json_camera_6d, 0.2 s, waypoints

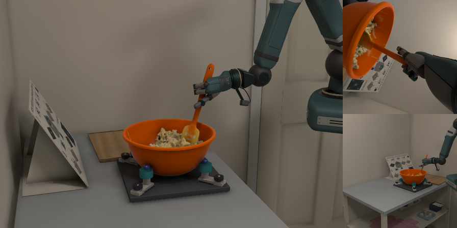R 56 -75 1462, -88 12 46, -45 11 -89, 0, tips 65 96 79, 23 47 57, 5 44 52. Base. Camera 606, 0 -96 -28
{"arm": {"position": [0.056, -0.075, 1.462], "rotation": [0.156, 0.987, 0.045, -0.448, 0.111, -0.887], "gripper": 0.000, "thumb": [0.065, 0.096, 0.079], "index": [0.023, 0.047, 0.057], "middle": [0.005, 0.044, 0.052]}, "base": [0.000, 0.000, 0.000]}

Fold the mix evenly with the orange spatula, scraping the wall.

{"arm": {"position": [0.057, -0.075, 1.461], "rotation": [0.160, 0.986, 0.044, -0.444, 0.112, -0.889], "gripper": 0.000, "thumb": [0.064, 0.096, 0.079], "index": [0.024, 0.049, 0.055], "middle": [0.006, 0.047, 0.052]}, "base": [0.000, 0.000, 0.000]}
